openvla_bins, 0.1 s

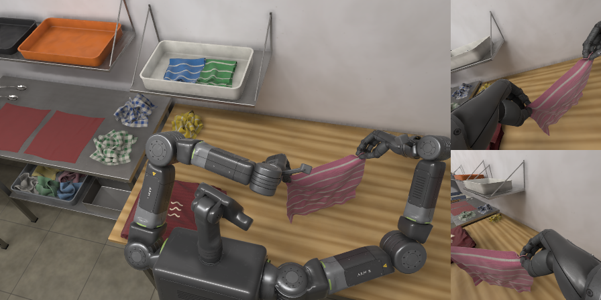R 426 17 1198, -54 56 63, -16 -80 58, 0, tips 15 44 122, 21 55 125, 4 55 125, -12 52 122, -28 54 109. L 191 85 1173, 40 52 76, 2 82 -57, 0, tips 16 -42 123, 21 -57 125, 3 -50 125, -12 -49 121, -28 -52 109. Base. Camera 1293, -10 -62 -78

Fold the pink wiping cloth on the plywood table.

129 131 134 128 129 129 0 128 128 128 128 128 128 128 128 128 128 128 128 128 128 128 129 131 135 128 128 128 1 128 128 128 128 128 128 128 128 128 128 128 128 128 128 128 128 128 128
